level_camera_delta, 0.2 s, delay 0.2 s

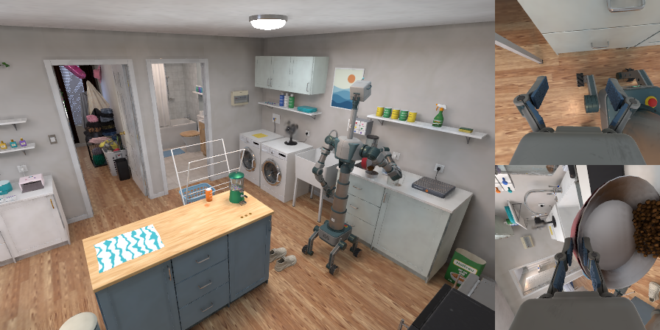R 1384 1012 2688, -17 49 85, 12 87 -48, 16. L 1027 1593 2685, 51 81 29, 48 1 -88, 96. Base. Camera 2173, 0 39 92, 100 0 0

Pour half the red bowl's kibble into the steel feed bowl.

R489503514493500495484 L500500501500500500500 B500500500
